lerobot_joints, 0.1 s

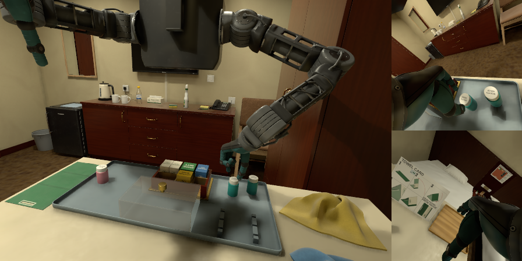R joints 90 33 -83 94 -122 79 -118, 629 -92 1212, 0 0 -100, 100 0 0, 96, tips 15 -12 123, 21 106 124, 4 106 125, -13 107 122. L joints 32 66 -68 110 97 -74 -106, 282 262 891, -1 -1 -100, 75 67 -2, 23, tips 15 -21 124, 16 -74 125, 6 -43 74, -10 -40 66. Torso joints 489. Camera 862 239 1204, -94 -18 -30, -20 98 4
{"right_j1.pos": 89.9, "right_j2.pos": 32.7, "right_j3.pos": -83.2, "right_j4.pos": 93.9, "right_j5.pos": -122.1, "right_j6.pos": 78.8, "right_j7.pos": -117.6, "right_grip.pos": 100, "right_thumb_x.pos": 14.9, "right_thumb_y.pos": -12.0, "right_thumb_z.pos": 123.1, "right_index_x.pos": 21.1, "right_index_y.pos": 105.6, "right_index_z.pos": 124.2, "right_middle_x.pos": 3.9, "right_middle_y.pos": 106.3, "right_middle_z.pos": 125.3, "right_ring_x.pos": -12.6, "right_ring_y.pos": 106.7, "right_ring_z.pos": 121.6, "left_j1.pos": 31.6, "left_j2.pos": 66.1, "left_j3.pos": -68.2, "left_j4.pos": 109.7, "left_j5.pos": 96.9, "left_j6.pos": -73.9, "left_j7.pos": -106.1, "left_grip.pos": 24, "left_thumb_x.pos": 15.2, "left_thumb_y.pos": -20.5, "left_thumb_z.pos": 124.1, "left_index_x.pos": 15.6, "left_index_y.pos": -73.5, "left_index_z.pos": 124.9, "left_middle_x.pos": 6.0, "left_middle_y.pos": -43.3, "left_middle_z.pos": 74.2, "left_ring_x.pos": -9.8, "left_ring_y.pos": -40.0, "left_ring_z.pos": 66.3, "t1.pos": 489.2}

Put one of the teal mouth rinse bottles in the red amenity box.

{"right_j1.pos": 89.9, "right_j2.pos": 32.8, "right_j3.pos": -83.2, "right_j4.pos": 93.9, "right_j5.pos": -122.1, "right_j6.pos": 78.8, "right_j7.pos": -117.6, "right_grip.pos": 100, "right_thumb_x.pos": 14.9, "right_thumb_y.pos": -12.0, "right_thumb_z.pos": 123.1, "right_index_x.pos": 21.1, "right_index_y.pos": 105.6, "right_index_z.pos": 124.3, "right_middle_x.pos": 3.9, "right_middle_y.pos": 106.3, "right_middle_z.pos": 125.3, "right_ring_x.pos": -12.6, "right_ring_y.pos": 106.7, "right_ring_z.pos": 121.6, "left_j1.pos": 30.8, "left_j2.pos": 65.3, "left_j3.pos": -68.6, "left_j4.pos": 108.6, "left_j5.pos": 96.1, "left_j6.pos": -72.9, "left_j7.pos": -106.8, "left_grip.pos": 24, "left_thumb_x.pos": 15.3, "left_thumb_y.pos": -20.5, "left_thumb_z.pos": 124.1, "left_index_x.pos": 15.5, "left_index_y.pos": -73.7, "left_index_z.pos": 124.9, "left_middle_x.pos": 6.0, "left_middle_y.pos": -43.4, "left_middle_z.pos": 74.4, "left_ring_x.pos": -9.8, "left_ring_y.pos": -40.0, "left_ring_z.pos": 66.4, "t1.pos": 489.1}
